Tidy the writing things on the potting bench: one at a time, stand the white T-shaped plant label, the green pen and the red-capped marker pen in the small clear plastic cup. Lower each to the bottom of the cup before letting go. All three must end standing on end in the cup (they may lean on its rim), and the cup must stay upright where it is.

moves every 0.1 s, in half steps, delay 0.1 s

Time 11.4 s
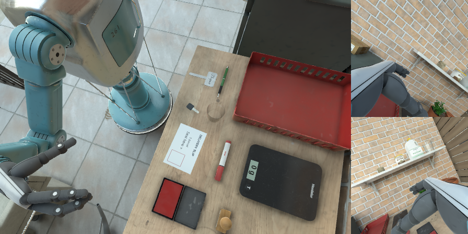C570 R443593257586527543549475417096t515488623i521606624m504606625e378653284 L514569358501515401400505499096t515512623i521394624m504394625e515620443

hold
Rm500498500
Ri498500500m500481499
Ri496500500m500456485
Ri495500500m501446462
Rm502460457
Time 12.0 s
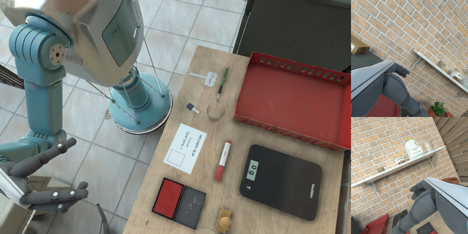C570 R443593257586527543549475417080t515488623i517606624m504560608e378653284 L514569358501515401400505499096t515512623i521394624m504394625e515620443

Ri498500500m502483470
hold
Rm500499494
Ri500499500m500500495
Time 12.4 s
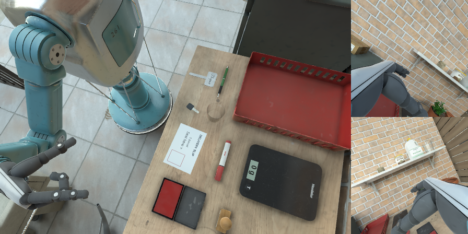C570 R443593257586527543549475417072t515488623i516605624m506543578e378653284 L514569358501515401400505499096t515512623i521394624m504394625e515620443

R505504504498496501500t500506501i500494501
R510508510496492500500t500511501i500489501
R514512513493486499500t500512501i500486498
R517516514490480498500t500511499i499486492
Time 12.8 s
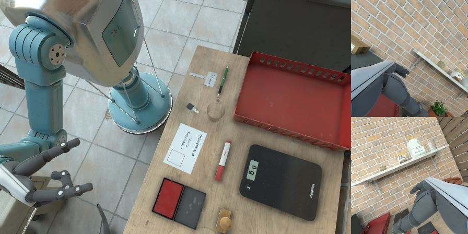C570 R445594259584529547554473420055t515498624i516593625m506544574e379654284 L514569358501515401400505499096t515512623i521394624m504394625e515620443

R520520516487474498500t500511493i500487485
R522522520486470499500t500513485i501489486
R527526524484468500500t500510484i501490491
R529528528482466501500t501508489i501490497
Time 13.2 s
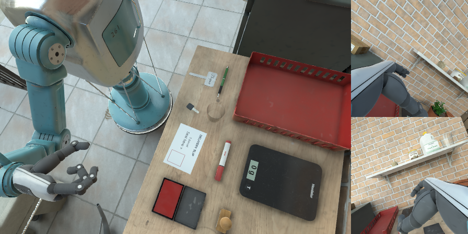C570 R449599264572533560569464437031t516514611i516576608m506544574e382655283 L514569358501515401400505499096t515512623i521394624m504394625e515620443

R533532532482466501500t501511495i501494499
R535534536485466501500t501510499i501495500
R540536540485468501500t500506500i500499500
R542538544482468501500t500498499i500497499m500500499
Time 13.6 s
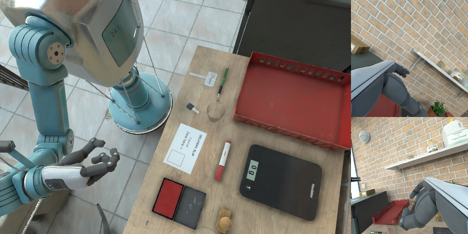C570 R456607272555542572582458461016t517525607i517569608m506544574e386655282 L514569358501515401400505499096t515512623i521394624m504394625e515620443

R544540549482468501500t500496499i500497500m500500501
R545542551483468502500t500502500m500500501
R547542554483468502500
R549542558483468502500t501504500
